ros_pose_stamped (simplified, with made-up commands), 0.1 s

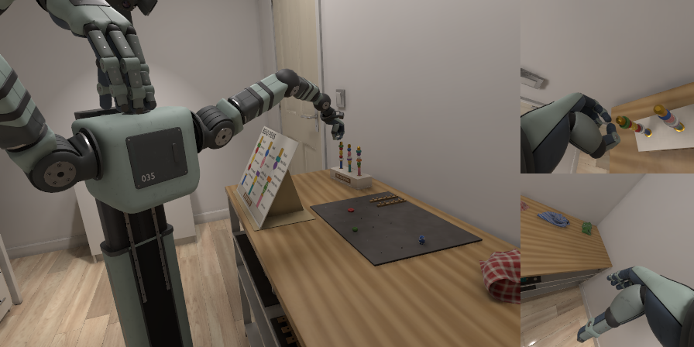R 516 -221 467, 0 0 -100, 100 0 0, 81, tips 13 -10 103, 18 89 104, 3 90 105, -11 90 102. L 75 856 173, 0 1 -100, 8 -100 -1, 0, tips 15 -30 90, 16 -47 91, 5 -37 63, -8 -34 56. Base. Camera 886 -377 482, -70 65 -28, 70 71 -9
right_pose: {position: {x: 0.5162, y: -0.2209, z: 0.4673}, orientation: {x: -0.707, y: -0.707, z: 0.001, w: 0.000}}
right_gripper: {position: 0.0806}
right_thumb: {thumb_x: 0.0125, thumb_y: -0.0103, thumb_z: 0.1033}
right_index: {index_x: 0.0178, index_y: 0.0890, index_z: 0.1043}
right_middle: {middle_x: 0.0033, middle_y: 0.0896, middle_z: 0.1053}
right_ring: {ring_x: -0.0106, ring_y: 0.0899, ring_z: 0.1022}
left_pose: {position: {x: 0.0748, y: 0.8559, z: 0.1729}, orientation: {x: -0.999, y: -0.038, z: 0.001, w: 0.007}}
left_gripper: {position: 0.0000}
left_thumb: {thumb_x: 0.0149, thumb_y: -0.0300, thumb_z: 0.0900}
left_index: {index_x: 0.0159, index_y: -0.0471, index_z: 0.0912}
left_middle: {middle_x: 0.0051, middle_y: -0.0366, middle_z: 0.0627}
left_ring: {ring_x: -0.0084, ring_y: -0.0338, ring_z: 0.0556}
base: {forward: 0.0000, left: 0.0000, turn_left: 0.000}

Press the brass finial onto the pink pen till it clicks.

right_pose: {position: {x: 0.5163, y: -0.2207, z: 0.4673}, orientation: {x: -0.707, y: -0.707, z: 0.000, w: 0.000}}
left_pose: {position: {x: 0.0821, y: 0.8589, z: 0.1668}, orientation: {x: -0.999, y: -0.038, z: -0.003, w: 0.005}}
left_thumb: {thumb_x: 0.0150, thumb_y: -0.0297, thumb_z: 0.0901}
left_index: {index_x: 0.0156, index_y: -0.0488, index_z: 0.0920}
left_middle: {middle_x: 0.0053, middle_y: -0.0366, middle_z: 0.0631}
left_ring: {ring_x: -0.0084, ring_y: -0.0338, ring_z: 0.0560}
